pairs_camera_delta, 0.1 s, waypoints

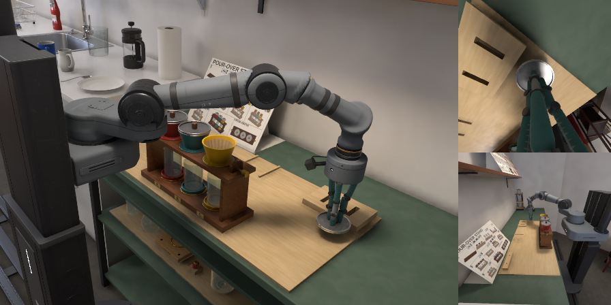R 289 181 1122, -5 89 46, 55 41 -73, 15. Base. Camera 1500, 5 -89 -46

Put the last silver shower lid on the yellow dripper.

position x=-7 y=-49 z=-23 rotation rx=-0.3 ry=-0.5 rz=+0.0 grip=-5 | base forward=+0 left=+0 turn_left=+0.0
